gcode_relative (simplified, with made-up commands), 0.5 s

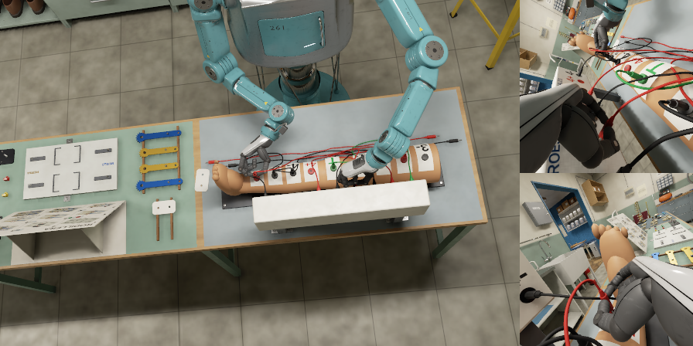R 522 -175 148, 92 -3 -40, -1 -100 5, 1, tips 17 35 106, 18 57 108, 7 45 65. L 602 130 195, 37 -2 -93, 4 100 0, 1, tips 18 -35 106, 18 -57 107, 6 -44 66. Base. Camera 1070 14 1808, -32 -10 -94, 8 99 -13

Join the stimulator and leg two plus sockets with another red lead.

T1 G91 G1 X-0.4 Y0.6 Z-3.3 A0.0 B-0.2 C0.0 S0.0
T1 M100 (thumb) 1.0 1.5 -0.9
T1 M100 (index) 1.1 -1.3 -0.8
T1 M100 (middle) 0.0 0.0 1.1
T2 G91 G1 X3.4 Y0.9 Z0.7 A0.0 B0.0 C0.0 S0.0
T2 M100 (index) 0.7 1.2 -0.2
